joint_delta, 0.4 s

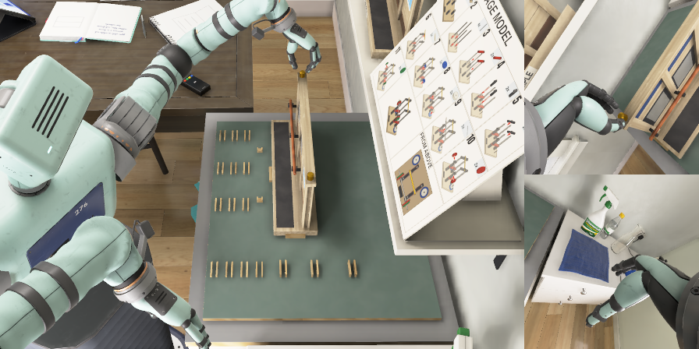R joints 135 60 -87 127 -122 97 -112, 430 -54 282, 0 0 -100, 100 0 0, 81, tips 13 -10 103, 18 89 104, 3 90 105. L joints -29 65 81 94 119 -112 25, 246 681 233, 0 0 -100, -96 -29 0, 20, tips 12 -23 104, 18 -55 106, 3 -56 106. Torso joints 169. Base. Camera 746 -316 1106, -34 56 -76, 85 53 0

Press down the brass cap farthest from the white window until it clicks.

L502499498500498501498488t500495500i500507499m500507500 B500500500
